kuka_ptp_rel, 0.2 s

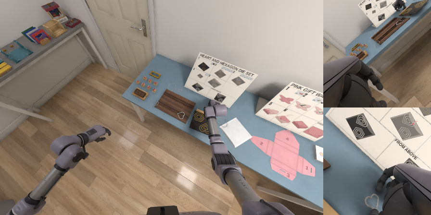R joints 17 12 65 -3 -49 26, 563 -419 1, -1 0 -100, 91 -41 -1, 20, tips 16 22 109, 23 71 109, 5 43 74, -11 40 66, -27 38 59. L joints -28 55 129 53 -51 -11, 350 339 137, 0 0 -100, -76 64 0, 9, tips 15 -29 124, 22 -63 126, 5 -43 74, -11 -40 66, -27 -37 59. Torso joints 621. Base. Head -3 66. Camera 220 -3 831, 41 -2 -91, -5 -100 0

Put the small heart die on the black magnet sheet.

R: PTP_REL {A1 0.26, A2 -0.21, A3 -1.66, A4 -0.30, A5 1.39, A6 0.17}
R: GRIP(19.4)
L: PTP_REL {A1 -0.10, A2 0.20, A3 0.00, A4 0.03, A5 0.17, A6 0.09}
